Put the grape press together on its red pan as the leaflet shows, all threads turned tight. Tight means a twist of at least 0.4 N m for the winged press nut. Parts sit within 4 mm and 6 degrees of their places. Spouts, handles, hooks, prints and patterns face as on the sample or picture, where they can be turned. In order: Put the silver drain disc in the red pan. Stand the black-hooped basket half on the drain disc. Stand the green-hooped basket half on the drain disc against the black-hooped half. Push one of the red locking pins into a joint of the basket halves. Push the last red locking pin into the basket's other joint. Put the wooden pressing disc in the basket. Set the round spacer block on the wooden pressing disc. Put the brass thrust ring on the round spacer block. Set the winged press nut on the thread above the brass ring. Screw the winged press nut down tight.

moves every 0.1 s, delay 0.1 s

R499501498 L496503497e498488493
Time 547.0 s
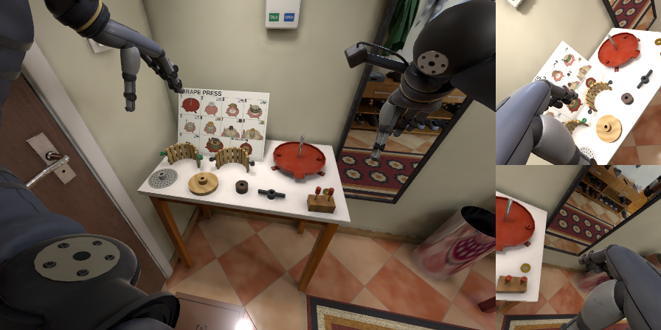C540 R571558337500600500557500582096t515488623i521606624m504606625r487607622l472604602e603535254 L453538351500600500443500418096t515512623i521394624m504394625r487393622l472396602e385546304 E535539

R499499499 L496501497e497484491
R499494498e498497503 L496497497e500485497
R499488498e498491503 L497492497e501483501
R499484499e498486503 L497487498e501478500
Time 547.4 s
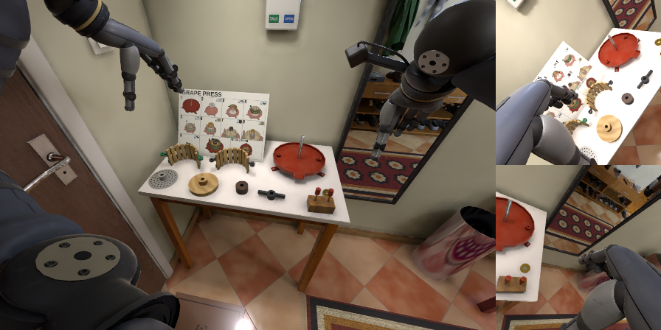C540 R571558337500600500557500582096t515488623i521606624m504606625r487607622l472604602e603536254 L453538351500600500443500418096t515512623i521394624m504394625r487393622l472396602e384544302 E535539

R499479499e497483503 L497482497e501471498
R499476498e496482504 L496479497e501467496
R498478498e497483504 L496480497e501469497
R498481498e498484504 L497483497e501472499
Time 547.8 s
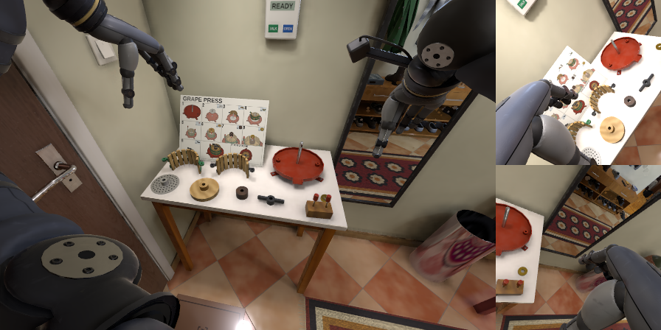C540 R571556337500600500557500582096t515488623i521606624m504606625r487607622l472604602e603535253 L453536351499600500443500418096t515512623i521394624m504394625r487393622l472396602e384543301 E535539

R499481499e498483503 L497484498e501472500
R499481499e498483503 L497483498e501471499
R499480499e498483503 L497482497e501471499
R499479498e498482503 L496481497e501470499
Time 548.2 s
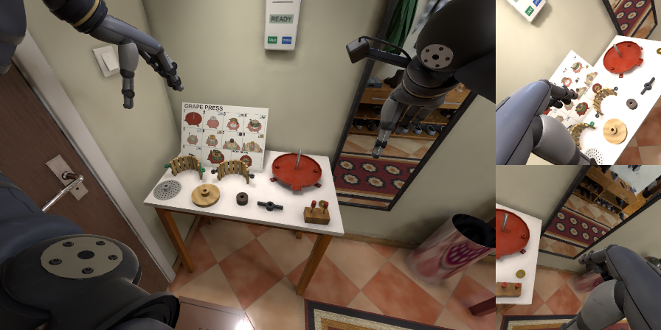C540 R571557337500600500557500582096t515488623i521606624m504606625r487607622l472604602e603535253 L453536351500600500443500418096t515512623i521394624m504394625r487393622l472396602e384543301 E535539

R499479498e498482503 L496481497e501470499
R499480498e498482503 L497482497e501471499
R499480499e498483504 L497483498e501471499
R499479499e497482504 L497482498e501470499
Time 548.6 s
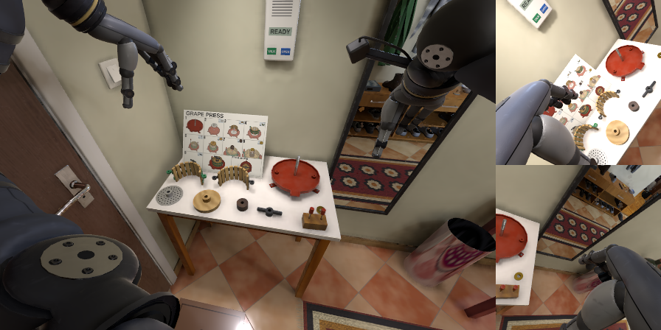C540 R571557337500600500557500582096t515488623i521606624m504606625r487607622l472604602e603535253 L453536351500600500443500418096t515512623i521394624m504394625r487393622l472396602e384543300 E535539

R498480499e497483504 L496482497e501471500
R498479498e498482503 L496482497e501471500
R499479498e498481503 L496482497e501471500
R499479498e498481503 L496482497e501471500
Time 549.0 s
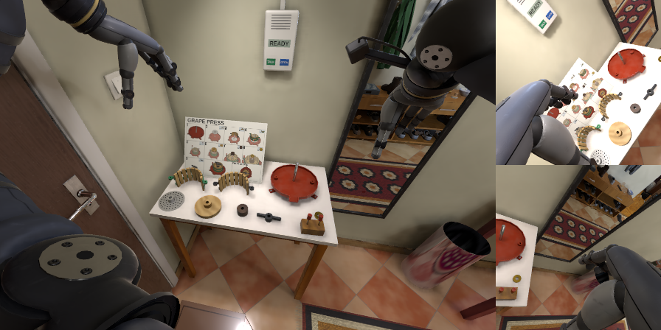C540 R571557337500600500557500582096t515488623i521606624m504606625r487607622l472604602e603536253 L453537351500600500443500418096t515512623i521394624m504394625r487393622l472396602e384544300 E535539

R499482498e498483504 L497484497e501473501
R499486499e499487504 L497489497e502479503
R499492499e498493504 L496495497e502486502
hold
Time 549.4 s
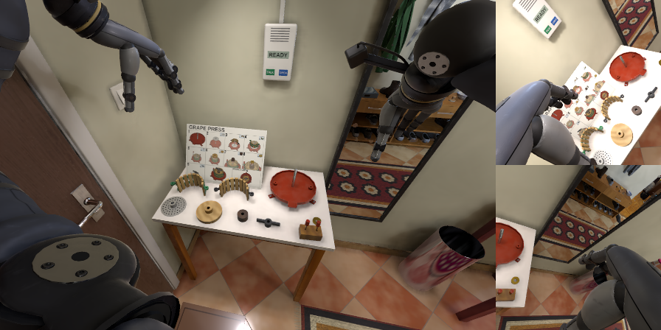C540 R571559337500600500557500582096t515488623i521606624m504606625r487607622l472604602e603535253 L453538350500600500443500418096t515512623i521394624m504394625r487393622l472396602e384544301 E535539

hold
hold
hold
R498500498
L496505498
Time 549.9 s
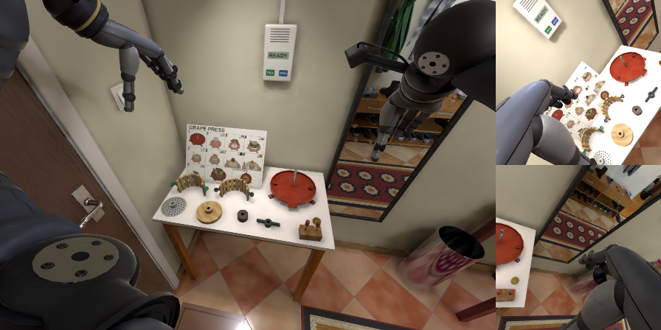C540 R571558337500600500557500582096t515488623i521606624m504606625r487607622l472604602e603535253 L453538350500600500443500418096t515512623i521394624m504394625r487393622l472396602e384544301 E535539

L498509500499500501500
L500517504
L503527508498501503500e505499508
L506537512497502504500e505499508
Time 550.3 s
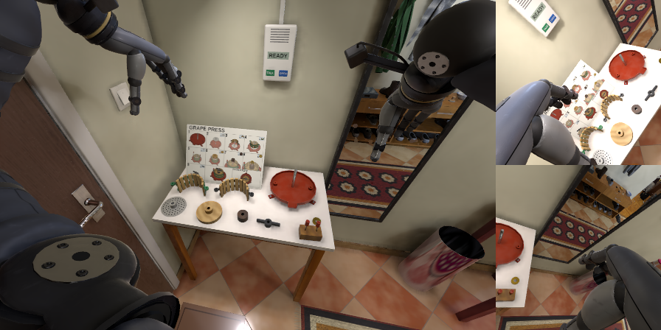C540 R571558337500600500557500582096t515488623i521606624m504606625r487607622l472604602e603535253 L455544353497600498442497419096t515512623i521394624m504394625r487393622l472396602e384545302 E535539

L508546514496502505500e506497509
L514537512500502503500e507490508
L513562515499503508500e518530532
L509562518502502506500e528576546
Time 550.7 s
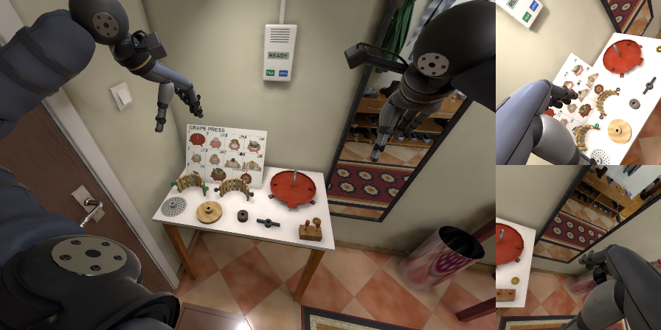C540 R571558337500600500557500582096t515488623i521606624m504606625r487607622l472604602e603535253 L461558360490599496440491420096t515512623i521394624m504394625r487393622l472396602e385542303 E535539

L514591502490503504500e531591533
L516606488486505505500e522567511
L518602480490506506500e518550502
L518591474494505505500e520551498
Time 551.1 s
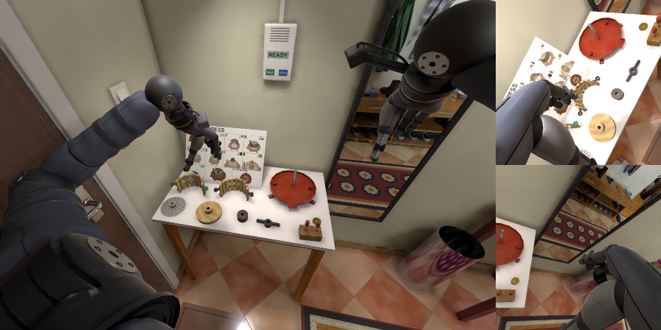C540 R571559336500600500557500582096t515488623i521606624m504606625r487607622l472604602e603535252 L469596361481597484437476426096t515512623i521394624m504394625r487393622l472396602e395573313 E535539

L520590465494505504500e523560492
L520589458494505503500e525564483
L518585450494504502500e525564472
L516577442494503501500e523559463
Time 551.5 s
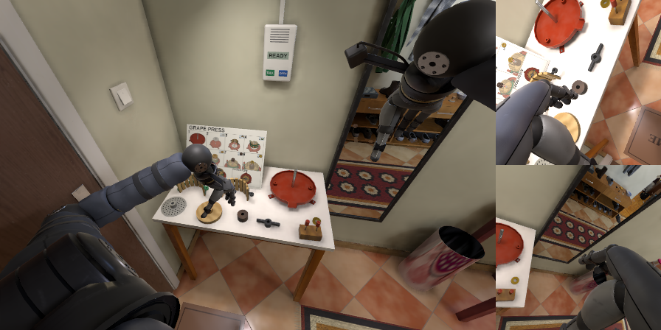C540 R571558337500600500557500582096t515488623i521606624m504606625r487607622l472604602e603535253 L478634346474594477434465434096t515512623i521394624m504394625r487393622l472396602e400596308 E535539

L514567435494503500500e522553455
L512558431494502500500e521546449
L511548430495500500500e520538445
L510539433496498499500e519530443
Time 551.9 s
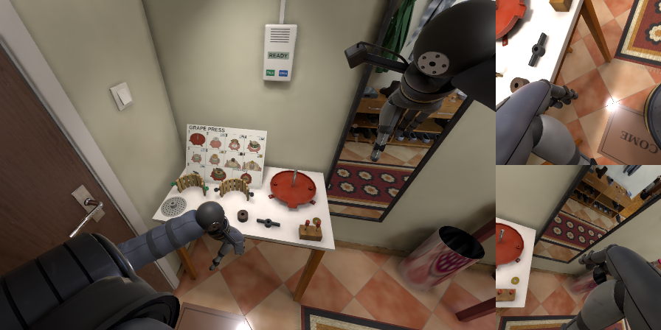C540 R571558337500600500557500582096t515488623i521606624m504606625r487607622l472604602e603535253 L484662318473591469432459440096t515512623i521394624m504394625r487393622l472396602e406617287 E535539

L508530437496497499500e518522444
L506522441496497500500e518515446
L505516446496497500500e518510450
L505511453497496500500e518506455
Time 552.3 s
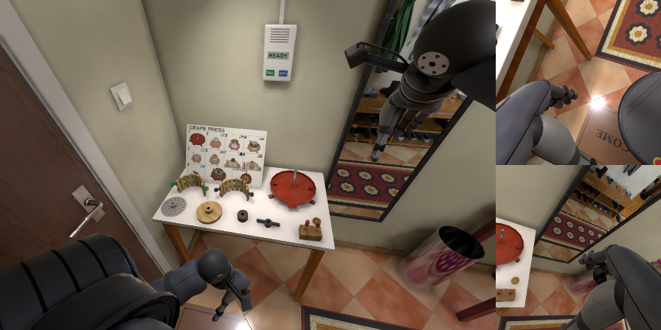C540 R571558337500600500557500582096t515488623i521606624m504606625r487607622l472604602e603535253 L488674291475589462434456440096t515512623i521394624m504394625r487393622l472396602e411626259 E535539

L504506460498496500500e517503462
L502504467498496500500e516502469
L501503473498496500500e515502476
L500501480499497500500e514502483
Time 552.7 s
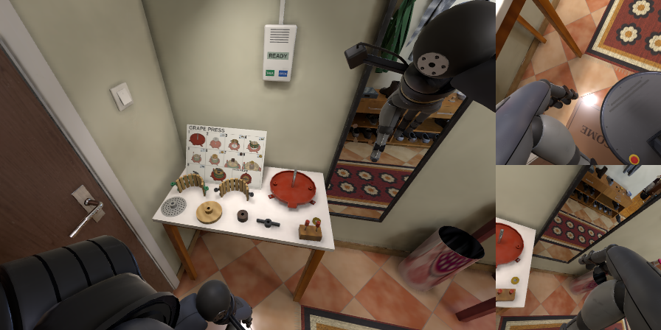C540 R571558337500600500557500582096t515488623i521606624m504606625r487607622l472604602e603535253 L490676273478587457438453437096t515512623i521394624m504394625r487393622l472396602e415624235 E535539

L500500487499498500500e512503491
L500501492
hold
hold
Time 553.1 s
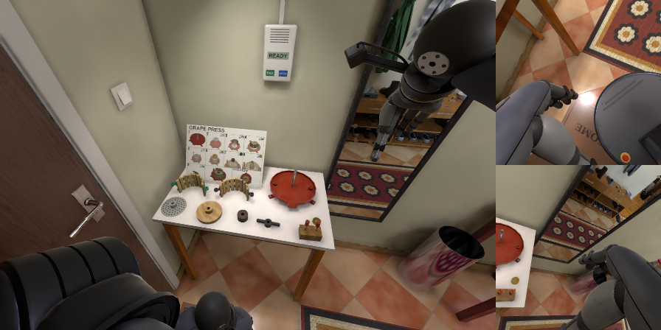C540 R571558337500600500557500582096t515488623i521606624m504606625r487607622l472604602e603535253 L491675270478587456439453436096t515512623i521394624m504394625r487393622l472396602e416623231 E535539

hold
hold
L498501499
L497502499
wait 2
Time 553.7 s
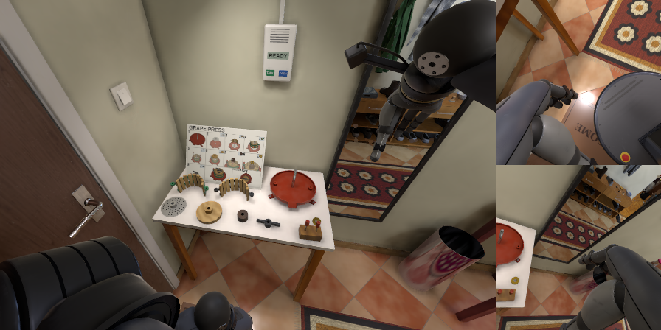C540 R571558337500600500557500582096t515488623i521606624m504606625r487607622l472604602e603535253 L490675270478587456439453436096t515512623i521394624m504394625r487393622l472396602e416623231 E535539

hold
Rm500498500
Ri498500500m500481499r500489501l500498501
Ri496500500m500456485r500458494l502476507
Ri495500500m502446462r502437467l506446496
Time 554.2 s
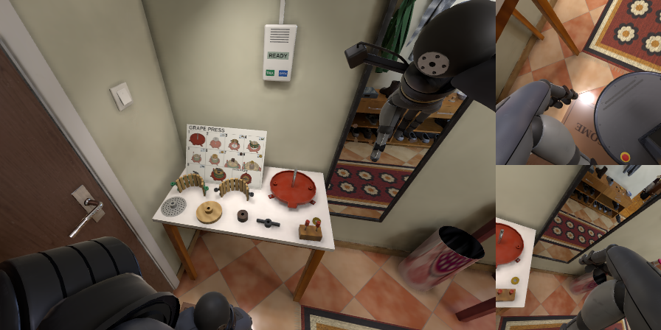C540 R571558337500600500557500582096t515488623i520606624m504592625r487598623l472602604e603535253 L490676270478587456439453436096t515512623i521394624m504394625r487393622l472396602e416623231 E535539

Rm502461457r503452448l507440467
Ri498500500m502484471l505464455
Rl501491467
Rm500499494l500501485
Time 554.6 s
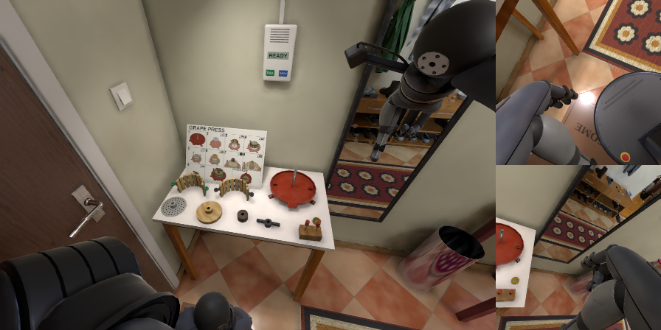C540 R571558337500600500557500582071t515488623i515605624m506544580r490540572l479537569e603535253 L490676270478587456439453436096t515512623i521394624m504394625r487393622l472396602e416623231 E535539

Rm500500495r500500498l500501496
R498501499r500500496l500501497
R495503500501500503500r500501497
R489506501502499507500r500500498
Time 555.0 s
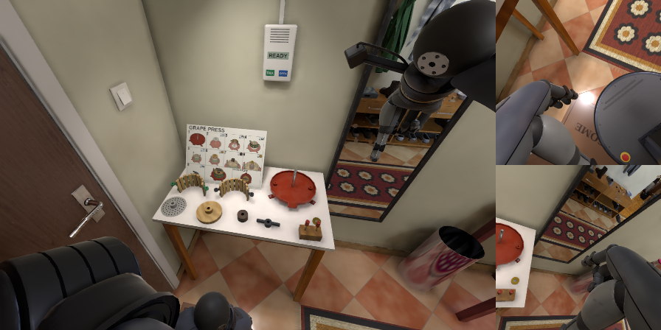C540 R571558337500600500557500582072t515488623i515606624m506543574r490540568l478539560e603535253 L490676270478587456439453436096t515512623i521394624m504394625r487393622l472396602e416623231 E535539

R483509501503499511500r500500499
R477512502503499516500e502516503
R472512502503499522500e504519501
R466511501504500527500e505525501
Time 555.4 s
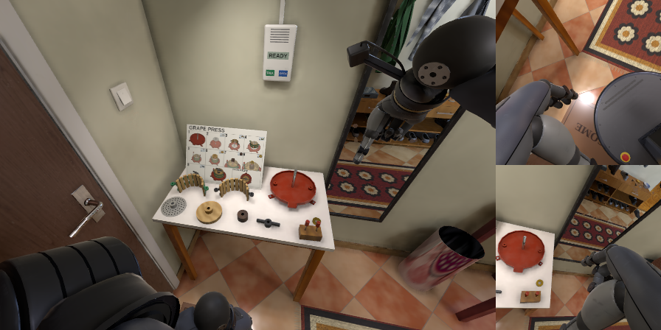C540 R562562338480598504555508583072t515488623i515606624m506543574r490540566l478539559e604539253 L490676270478587456439453436096t515512623i521394624m504394625r487393622l472396602e416623231 E535539

R461509499504501532500e505530501
R458504497503502537500e505534500
R457497495501503541500e505537498 Le509508506
R458490492499505546500e504539496
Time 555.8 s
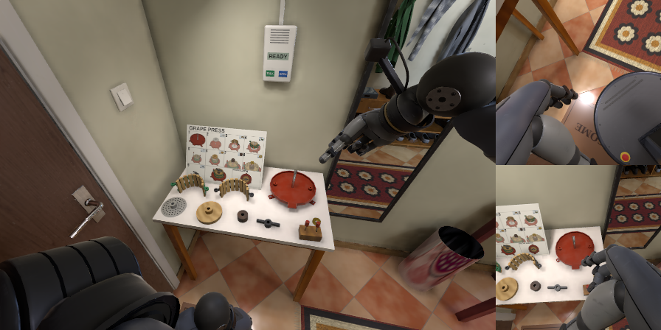C540 R544565338435576509547530583072t515488623i515606624m506543574r490540566l478539559e607551252 L490676270478587456439452436096t515512623i521394624m504394625r487393622l472396602e416623231 E535539

R462481489496506552500e504543493
R470470487493506556500e502546491
R481463486489506559500e499549489
R494459486485505562500e496551487
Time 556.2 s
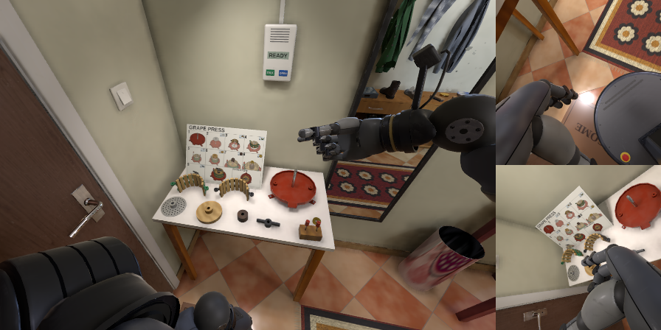C540 R528551334401509514517563576072t515488623i515606624m506543574r490540566l478539559e610567248 L490675270478587456439453436096t515512623i521394624m504394625r487393622l472396602e416623231 E535539

R509457487483504564500e492553485
R526460489481502565500e488554484
R541466490479500566500
R556476493478499567500
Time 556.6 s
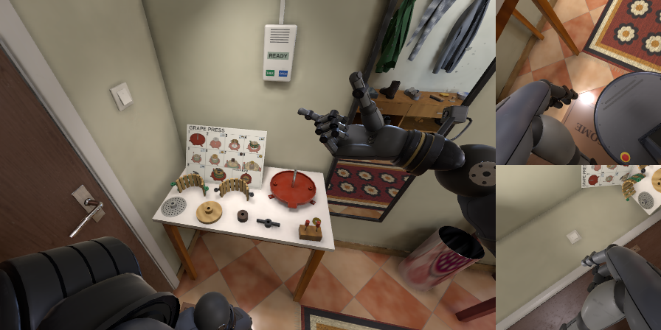C540 R536530330434430528452567557072t515488623i515606624m506543574r490540566l478539559e609588241 L490676270478587456439453436096t515512623i521394624m504394625r487393622l472396602e416622231 E535539

R568490494478498568500
R577507495479497569500
R583525494480496569500
R583543492482496569500
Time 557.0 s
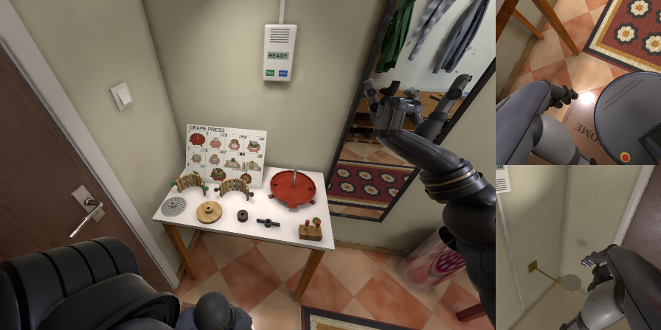C540 R571528329518418555409507540072t515488623i515606624m506543574r490540566l478539559e602608229 L490676270478587456439453436096t515512623i521394624m504394625r487393622l472396602e416623231 E535539

R580559488484497568500
R572573484485498567500
R562584478487500565500
R550590471489502563500e465524469
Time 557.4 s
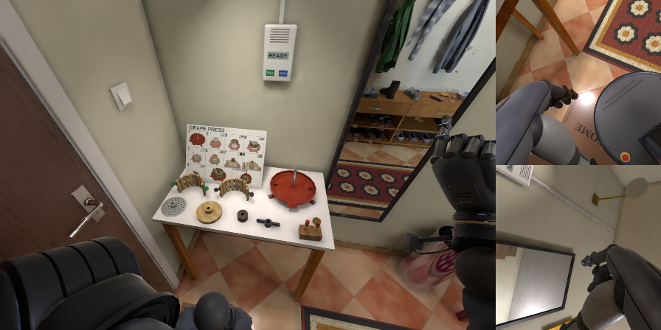C540 R606557324569483571439434543072t515488623i515606624m506543574r490540566l478539559e589625214 L490676270478587456439453436096t515512623i521394624m504394625r487393622l472396602e416623231 E535539

R537593466490504560500e468519468
R524592461491505557500e470514470
R513588457492507553500e471511471
R504582455492509549500e474507473
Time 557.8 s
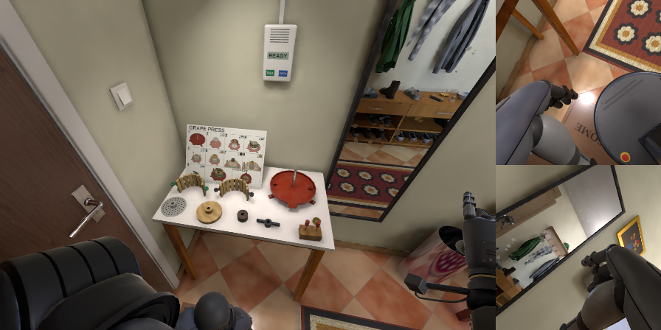C540 R620599309556551565511418556072t515488623i515606624m506543574r490540566l478539559e574634197 L490676270478587456439453436096t515512623i521394624m504394625r487393622l472396602e416623231 E535539

R495574454492510546500e477504476
R489566454492510542500e480502478
R485558456493510537500e483500481
R483549458493509532500e486499484
